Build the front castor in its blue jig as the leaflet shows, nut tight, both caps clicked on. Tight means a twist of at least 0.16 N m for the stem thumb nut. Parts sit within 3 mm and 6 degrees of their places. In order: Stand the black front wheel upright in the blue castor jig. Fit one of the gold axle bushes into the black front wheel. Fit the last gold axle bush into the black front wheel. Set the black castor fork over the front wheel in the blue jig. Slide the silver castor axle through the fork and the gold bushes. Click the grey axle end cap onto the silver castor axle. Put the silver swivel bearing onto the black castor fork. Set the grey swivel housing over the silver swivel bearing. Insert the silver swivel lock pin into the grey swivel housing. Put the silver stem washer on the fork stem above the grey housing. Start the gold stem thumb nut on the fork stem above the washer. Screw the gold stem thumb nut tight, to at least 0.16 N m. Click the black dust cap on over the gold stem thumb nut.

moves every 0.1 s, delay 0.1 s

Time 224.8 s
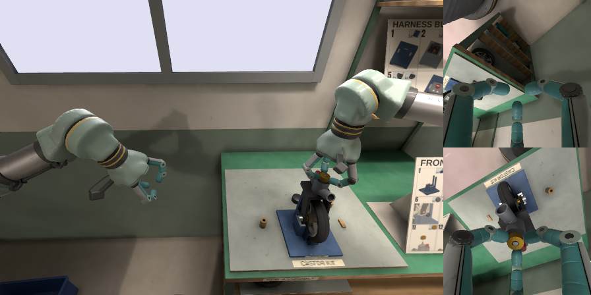C537 R571597340501600503438498578028t500477632i519510632m480511632e620538288 L453606340530592525406523527028t500522633i519489633m481489632e377573292

R500499499500434499500i501501500
R500498499500428498500
R500498499500426498500
R500498499500426498500
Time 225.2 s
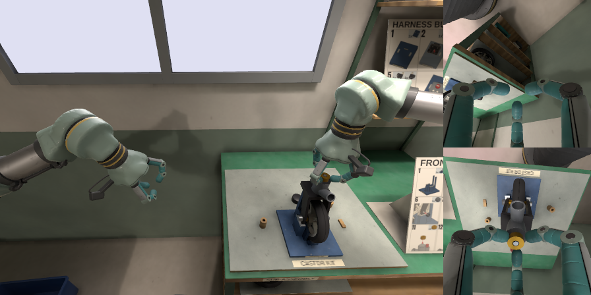C537 R571597340500600503403500523029t500477633i520511632m480511632e619535288 L453606340530592525406523527028t500522633i519489633m481489632e377573292

R500499499500426498500
R500499499500425498500
R500499498500425498500
R500499498500425498500
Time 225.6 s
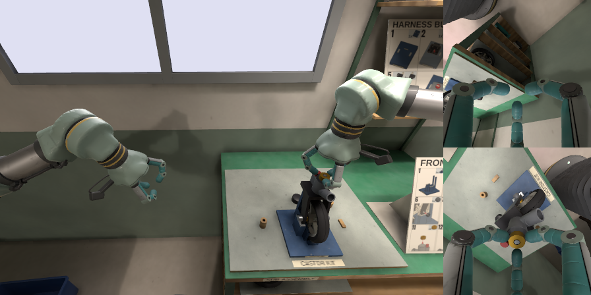C537 R571597340500600503415502448029t500477633i520511632m480511632e619533287 L453606340530592525406523527028t500522633i519489633m481489632e377573292

R500498498500425498500
R500499498500425498500
R500499499500425498500
R500499499500425498500e495491501
